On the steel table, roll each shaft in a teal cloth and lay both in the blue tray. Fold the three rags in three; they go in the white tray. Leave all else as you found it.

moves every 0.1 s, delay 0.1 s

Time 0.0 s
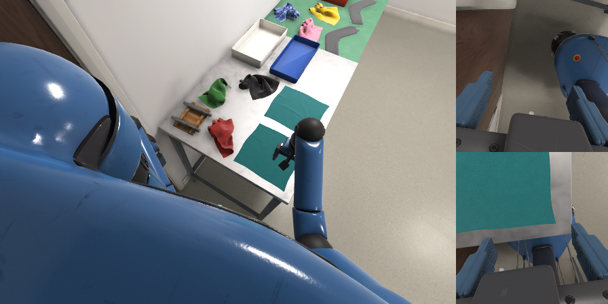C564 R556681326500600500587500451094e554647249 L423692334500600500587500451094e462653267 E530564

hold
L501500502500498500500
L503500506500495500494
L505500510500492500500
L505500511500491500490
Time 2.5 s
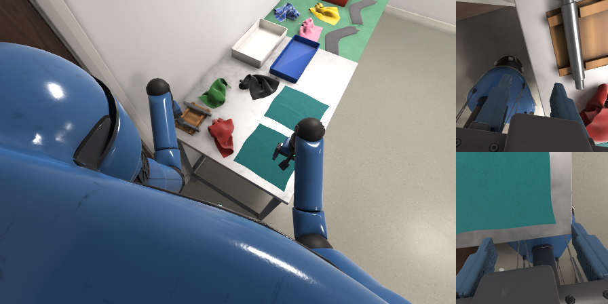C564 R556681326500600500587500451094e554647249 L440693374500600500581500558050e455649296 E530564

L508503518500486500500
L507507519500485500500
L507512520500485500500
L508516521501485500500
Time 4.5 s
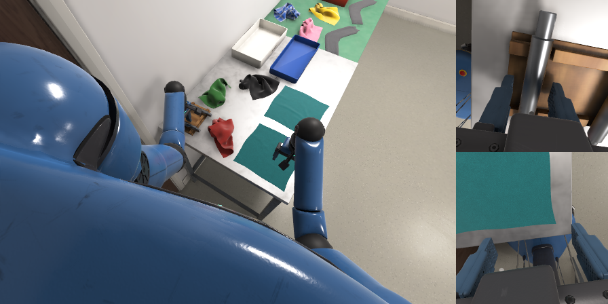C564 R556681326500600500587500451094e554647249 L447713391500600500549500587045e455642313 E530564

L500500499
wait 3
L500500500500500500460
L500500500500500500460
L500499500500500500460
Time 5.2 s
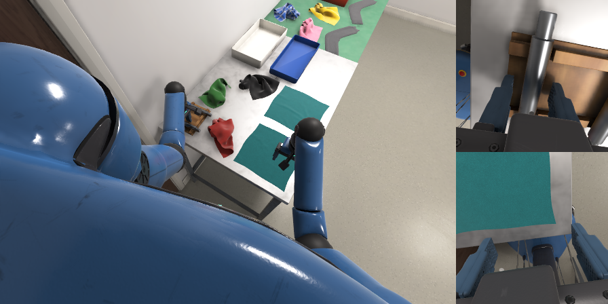C564 R556681326500600500587500451094e554647249 L447714391500600500549500587045e455643313 E530564

hold
L500500500500500500469
L500500500
hold
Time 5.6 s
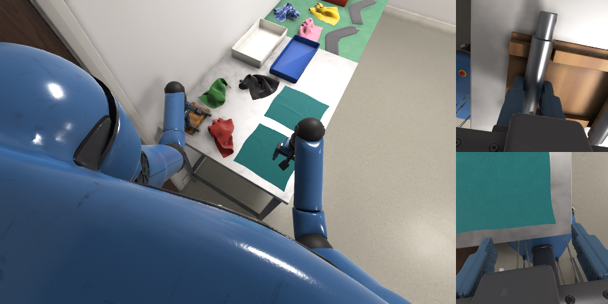C564 R556681326500600500587500451094e554647250 L447714391500600500549500587022e455642313 E530564

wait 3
R502500497500498500500 L501490499
R504500495500495500500 L502479499501501500500
R505500493500493500500 L502471499501502500500
R506500492500492500500 L503469497500502500500
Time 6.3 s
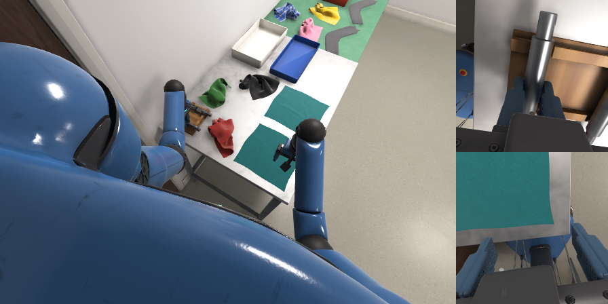C564 R557681324500600500589500454094e554647248 L447710390500600500550500587022e455643311 E530564

R507500493500492500500 L504476497500502500500
R506500493500493500500 L505484497500503500500
R505501494500493500500 L506490497500505500500
R505502494500492500500 L506492497500506500500
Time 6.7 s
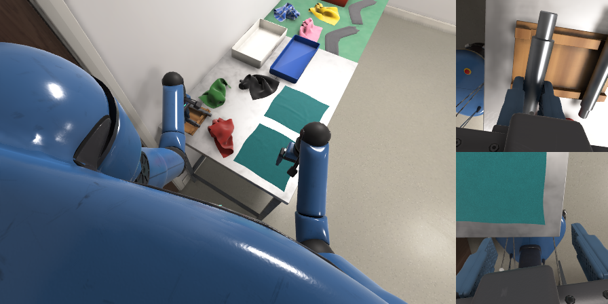C564 R559681322500600500594500465094e555648246 L449700390500600501553500585022e456644310 E530564

R506502494500492500500 L507492496500507500500
R506501493500492500500 L509492495500509500500
R506501493500492500500 L510493494500510500500
R506501493500492500500 L511493494500511500500
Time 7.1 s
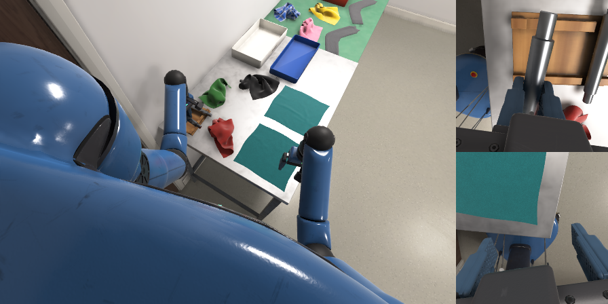C564 R562682319500600500597500477094e555649243 L452697388500600501563500578022e457645308 E530564

R506501493500492500500 L512493494500512500500
R506502493500492500500 L513493494500513500500
R506502493500492500500 L514494493500514500500
R506502493500492500500 L515494492500515500500
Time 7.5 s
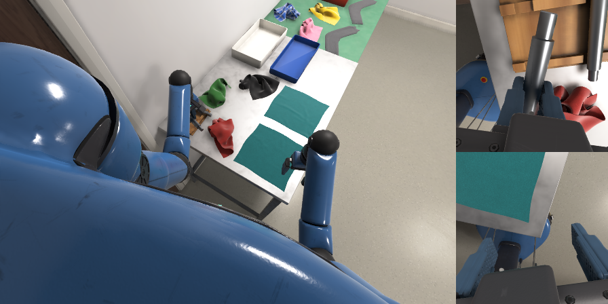C564 R565683316500600500599500489094e556650241 L457695385500600501576500565022e459646306 E530564

R506502493500492500500 L515495492500516500500
R506502494500492500500 L515495492500517500500
R506503494500491500500 L516495492500517500500
R506503493500491500500 L517495492500517500500
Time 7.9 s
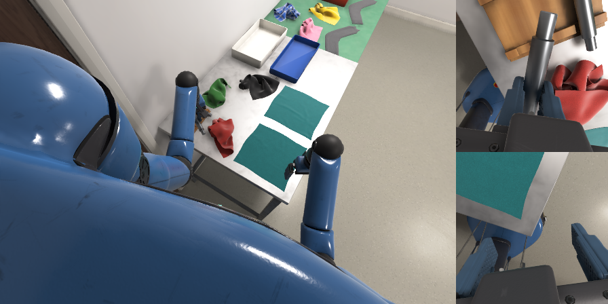C564 R567684313500600500600500502094e556650238 L464693382500600501590500544022e461647303 E530564

R505503493500492500500 L516496491500517500500
R505503494500492500500 L517496491500518500500
R505502495500492500500 L517496491500519500500
R504502495500493500500 L517496491500518500500
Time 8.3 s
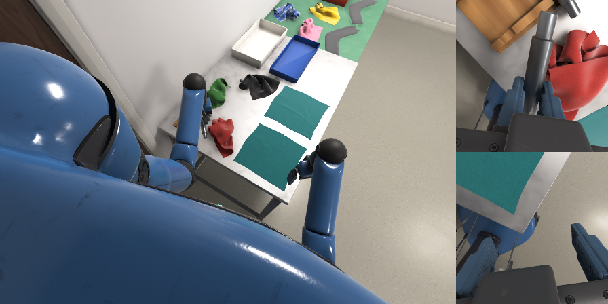C564 R570686311499600500599501515094e556651236 L471692379500600501598500518022e463648300 E530564

R504503495500493499500 L517496491500518500500
R504503495500492499500 L517496492500518500500
R504502495500492500500 L518497492500518500500
R503502495501493500500 L517497491500517500500
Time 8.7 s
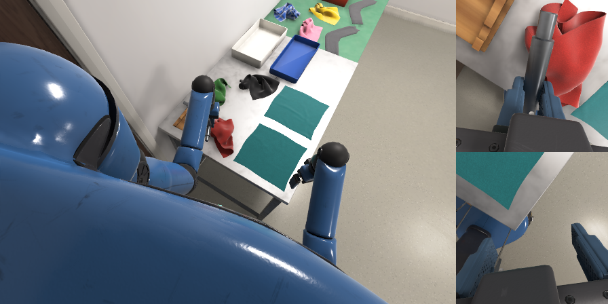C564 R572687309500600500596500527094e556651234 L479691375500600501599500489022e464648298 E530564

R502503496501493500500 L517497491500517500500
R502503496500493500500 L517498491500517500500
R502502497499494500500 L516498492499516500500
R502502497500494500500 L514498493499514500500
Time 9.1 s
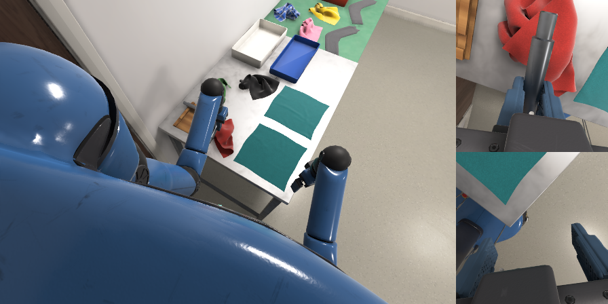C564 R573688307500600500593500536094e556651232 L486690372500600501594500466022e466649296 E530564

L509498496500508499500
hold
L500498499
L499498499500500500500
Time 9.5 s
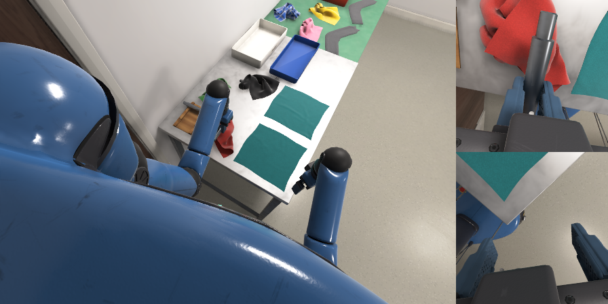C564 R573689306500600500590500543094e556652231 L491690369501600500587500451022e467649295 E530564

L501498499500502500500
R500501499500497500500 L507498497500507500500
R501502498500495500497 L513499493500512500500
R501502498500494500500 L517499491501515500500
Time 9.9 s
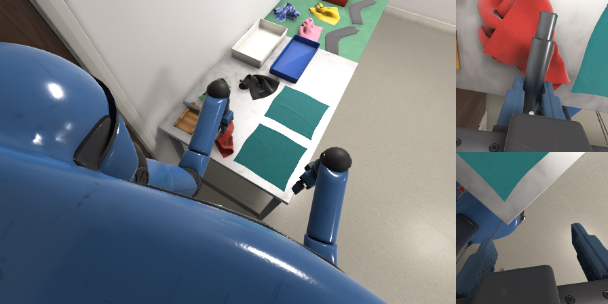C564 R573689307500600500590500543094e556652231 L492690369501600500586499449022e467649295 E530564

R501502498500494500494 L518499491501515500500
R500502497500494500500 L518500491500516500500
R500502497500494500495 L518501491500516500500
R500502498500494500500 L518501491500516500500
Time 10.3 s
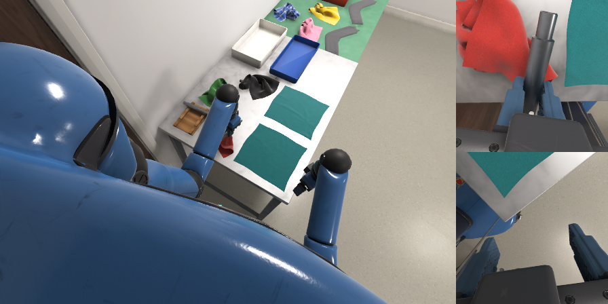C564 R574690306500600500585500552088e556652230 L500691365500600501569500428022e469649293 E530564

R500503498500494500495 L518501491500516500500
R500503498500494500500 L519501491500516500500
R501502498500494500495 L520502490500517500500
R501502498500495500500 L519502490500517500500
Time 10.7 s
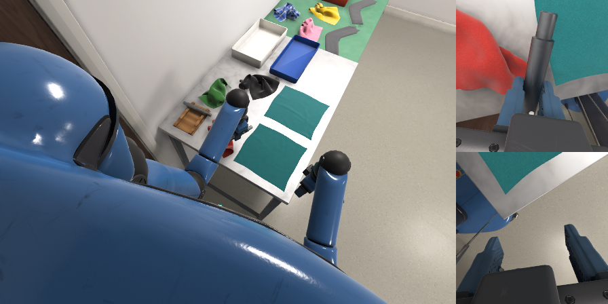C564 R574692305500600500580500560078e556652229 L508692361500600500549500413022e471649292 E530564

R500502498500495500494 L519503490500516500500
R500502498500495500500 L519503491500516500500
R500502498500494500494 L519503491500516500500
R500503498500494500500 L518503491500516500500
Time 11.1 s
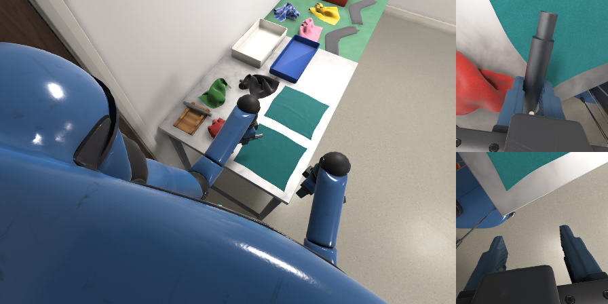C564 R574693304500600500575500566067e556652229 L517694357500600500525500403022e473649292 E530564

R500503498500495500495 L518503491500515499500
R500502499500496500500 L518504491500515499500
R500501499500496500496 L517504491500515500500
R500502499500495500500 L516504492500514500500
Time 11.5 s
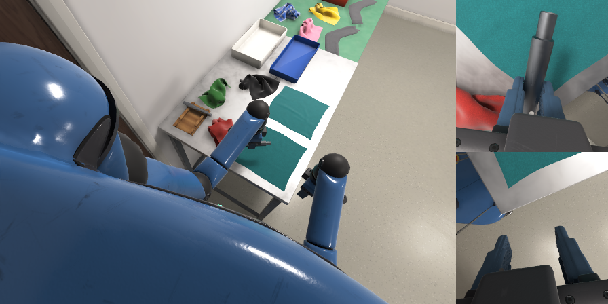C564 R574694304500600500570500572056e555652228 L524696354500600500504500400022e476649291 E530564

R500502498500495500496 L516505492500513500500
R500502499500496500500 L515505492500513500500
R500502499501497500500 L514505492500513500500
R500502499501497500500 L513505493500512500500
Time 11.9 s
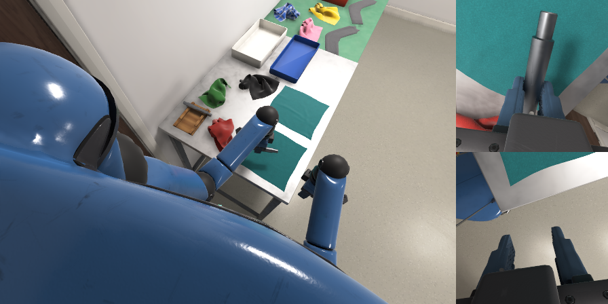C564 R574695303500600499564500577048e555652228 L533700350500600500480500402022e478648291 E530564

R500502499500496500497 L512505493500511500500
R500502499500496500507 L511505494500510499500
R500502499500497500500 L510506494500509499500
R500502499500498500500 L509507495501508500500
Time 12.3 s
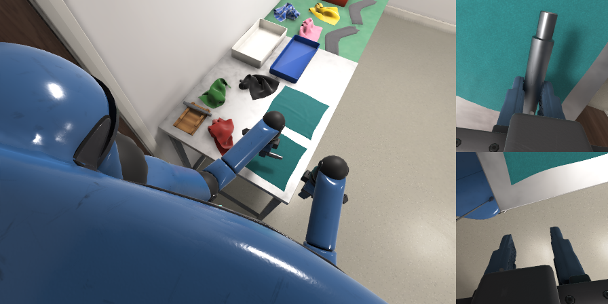C564 R574696303500600500559500580045e555652227 L538703347500600500463500407022e480648292 E530564

R500502500500498500500 L508509495501508500500
R499502500500498500500 L507511495500508500500
R499501500500498500500 L506512496500507500500
R500501499500498500500 L506511497500506500500
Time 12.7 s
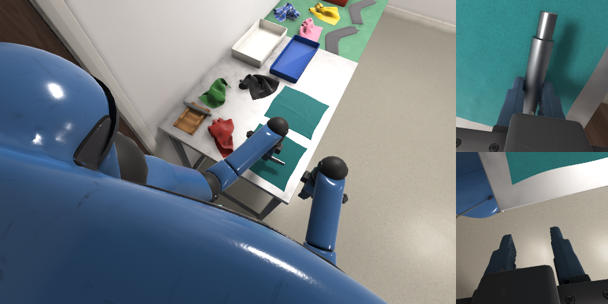C564 R574697303500600500557500582045e555652227 L542707345500600501453501412022e482647291 E530564

R500501499500498500500 L504508497500505500500
L502504498
hold
hold
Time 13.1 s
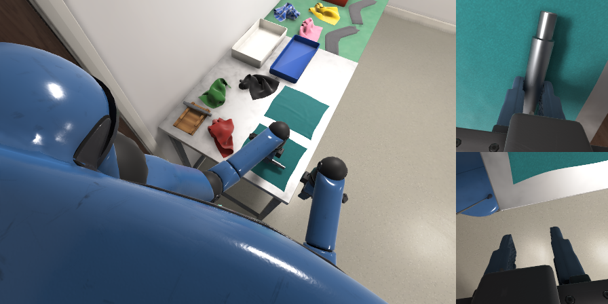C564 R574698303500600500555500584045e555652227 L544712344500600500445500416022e483647292 E530564

hold
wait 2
L500499500
L500500500
L500501500
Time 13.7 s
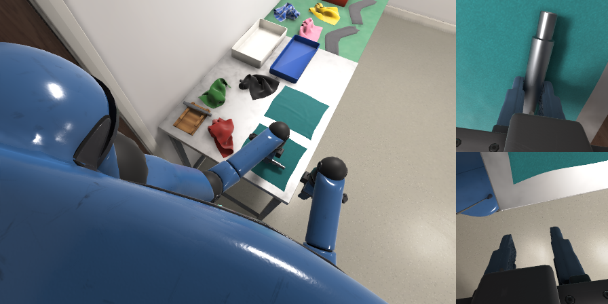C564 R574698303500600500555500584045e555652227 L544712344500600500445500416022e483647292 E530564

L500502499
L500502499
L500503499
L500503500
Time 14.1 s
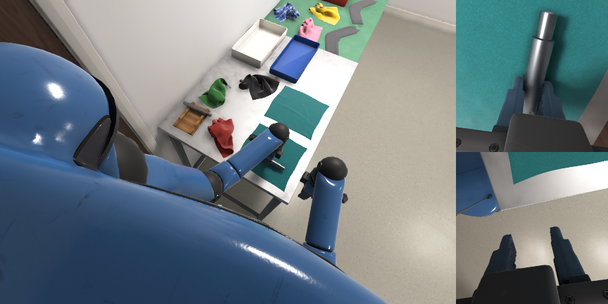C564 R574698303500600500555500584045e555652227 L544714344500600500445500416022e483647292 E530564

L500502500
L500502500
L499502500
L500498500
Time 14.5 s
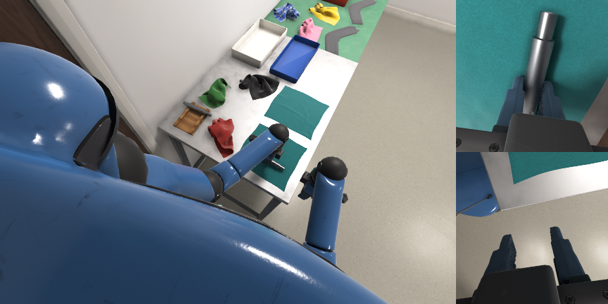C564 R574698303500600500555500584045e555652227 L544715344500600500445501416022e484647292 E530564

L500498499
hold
hold
hold
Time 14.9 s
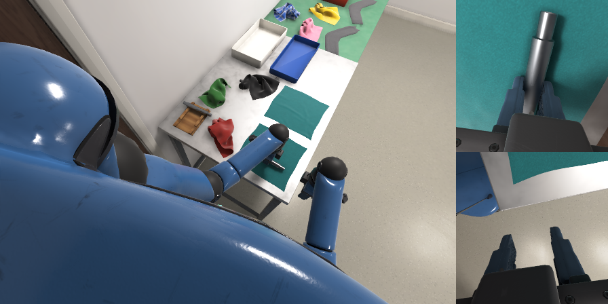C564 R574698303500600500555500584045e555652226 L544715344500600500445500416022e483647292 E530564

hold
hold
hold
hold
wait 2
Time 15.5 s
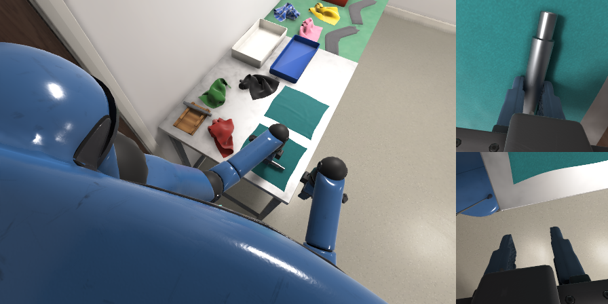C564 R574698303500600500555500584045e555652227 L544715344500600500445500416022e484647292 E530564

L499500500500500500518
hold
hold
hold
hold
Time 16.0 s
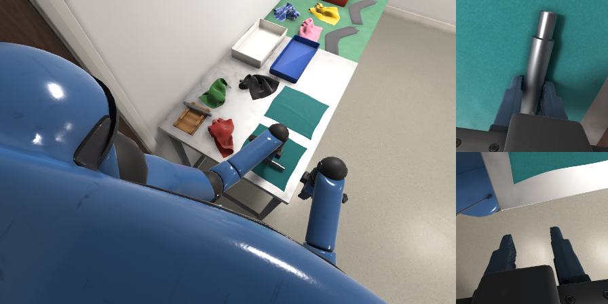C564 R574698303500600500555500584045e555652227 L544715344500600500445501416033e484647292 E530564

hold
hold
hold
R497500503500500500497 L500490500
R494501506500500500505 L499480500499500500500
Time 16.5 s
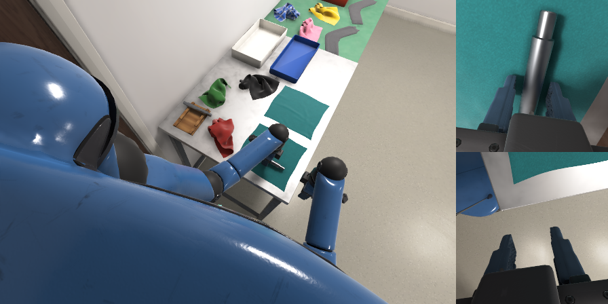C564 R574698303500600500555500584045e555652227 L544715344500600500445500416040e484647292 E530564

R493502507 L499477501
R491503508 L498479501
R489503510 L496486500
R488503511 L494494500
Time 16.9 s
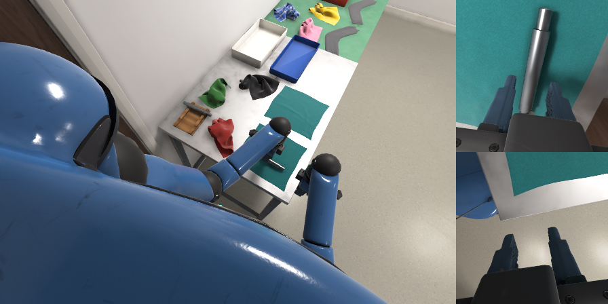C564 R570699307500600500555500584040e555652229 L543705344500600500445500416040e483647292 E530564

R486503512 L491497500
R483503514 L487497500
R481503514 L484498499
R481504514 L482499497
